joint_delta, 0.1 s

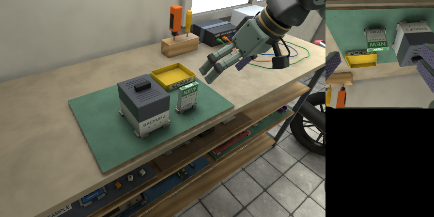R joints 90 100 -44 132 109 -97 69, 563 -102 212, 46 -1 -89, 29 95 14, 120. Torso joints 577. Camera 423 350 483, 43 -60 -67, -80 -60 3

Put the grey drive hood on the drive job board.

R447510484491461491291500
